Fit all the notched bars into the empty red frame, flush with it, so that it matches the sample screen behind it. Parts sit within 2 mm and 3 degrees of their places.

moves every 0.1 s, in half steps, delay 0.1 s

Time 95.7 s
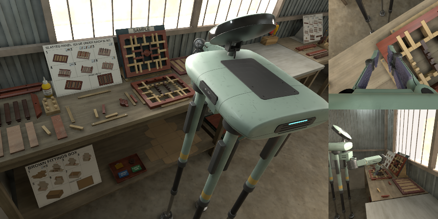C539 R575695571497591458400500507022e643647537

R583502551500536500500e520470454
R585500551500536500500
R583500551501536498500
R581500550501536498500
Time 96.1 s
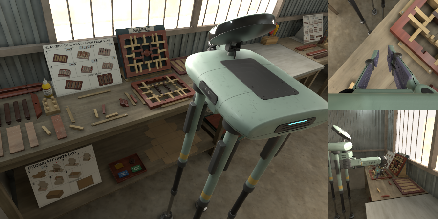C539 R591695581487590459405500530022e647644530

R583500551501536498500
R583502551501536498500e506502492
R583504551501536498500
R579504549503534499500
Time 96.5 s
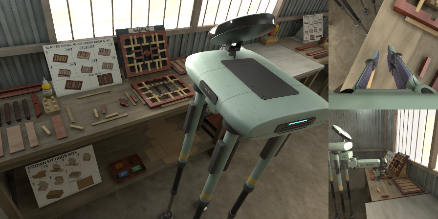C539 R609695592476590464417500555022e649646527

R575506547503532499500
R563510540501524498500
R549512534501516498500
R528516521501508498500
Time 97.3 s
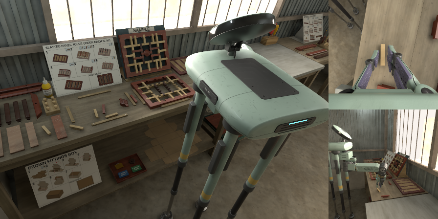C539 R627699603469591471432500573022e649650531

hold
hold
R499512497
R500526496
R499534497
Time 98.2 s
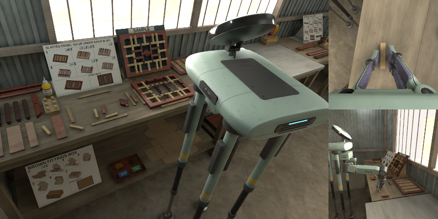C539 R627708603469591471432500573022e650654530

hold
hold
R500500500500500500478
R500502500
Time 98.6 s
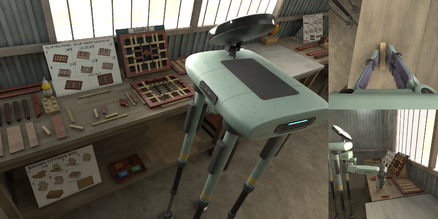C539 R627708603469591471432500573022e650654530

hold
hold
hold
hold
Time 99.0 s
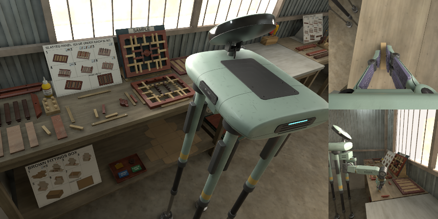C539 R627708603469591471432500573013e650654530

hold
hold
hold
hold
R500476500
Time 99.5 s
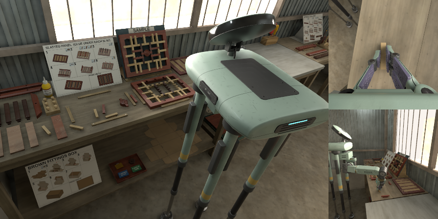C539 R627708603469591471432500573013e650654530

R496450498500502500500
R471436492
R439440485500504500500
R417458480500506500500
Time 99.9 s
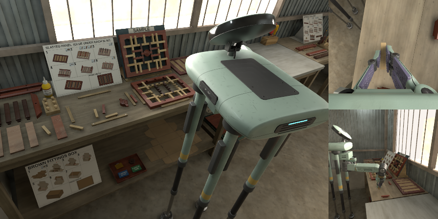C539 R625699602469591472432500574013e649650529

R404472476499506502500e498474488
R396486473499506502500e497478492
R394494474499506502500e495482496
R398498474499506502500e495488502
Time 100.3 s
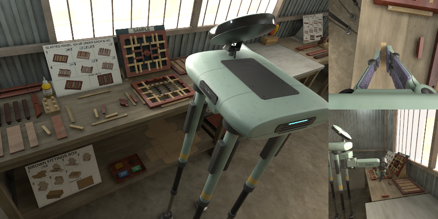C539 R605693597469591473435500576013e649643527

R398498474499508502500e491486505
R397500476499508502500e491492511
R394502474499506502500e492514523
R394502474501506503500e490516528
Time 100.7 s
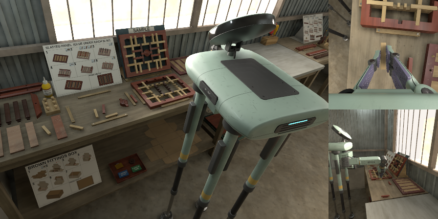C539 R583693591467591475440501580013e647641528

R397504476501506503500
R402506475499506502500
R409510479499506502500
R423516482499506502500
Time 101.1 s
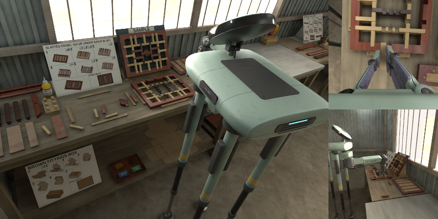C539 R560693585466591476443500582013e643641534

R443520486e487524529
R465522491502502501500e497536523
R480522496e499522513
R494518499
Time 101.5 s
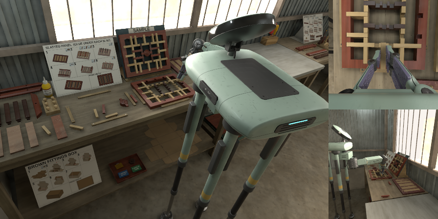C539 R547698582465591477445500584013e640645540

R498516499
R500512500
R500508500
R500504500
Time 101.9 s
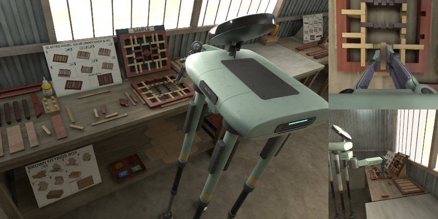C539 R547701582465591477445500584013e640647541

R500504500
hold
hold
hold
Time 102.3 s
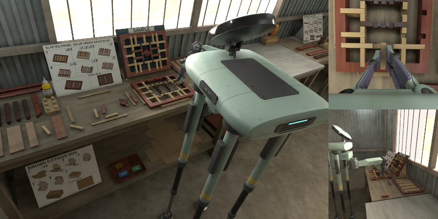C539 R547702582465591477445500584013e640647541

R500504500
R500510500
R500512500
R500512500
R500510500
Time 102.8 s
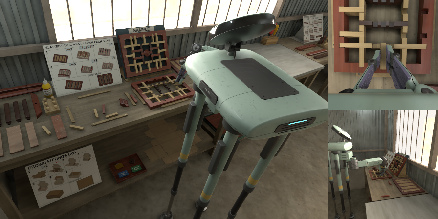C539 R547703582465591477445500584013e640648541

R500510500
R500510500
R500510500
R500514500
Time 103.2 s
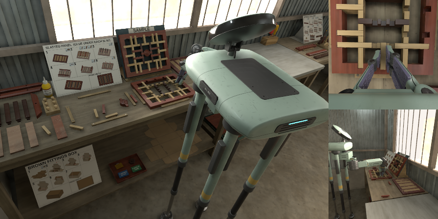C539 R547705582465591477445500584013e640649542

R500512500
hold
hold
R500502500500500500510
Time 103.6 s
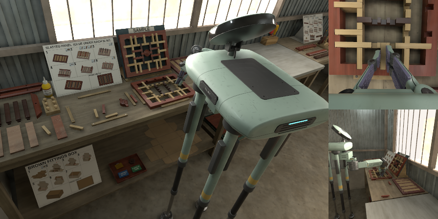C539 R547707582465591477445500584013e641650542

R500502500500500500509
hold
hold
hold
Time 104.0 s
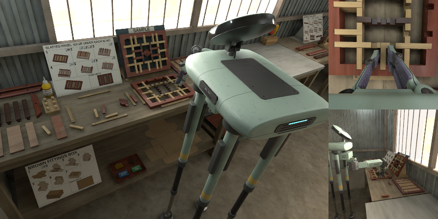C539 R546708582464591477445500584022e641650542

hold
R500474500
R493450495
R467446475500492500500
R439456454500482500500e466470524
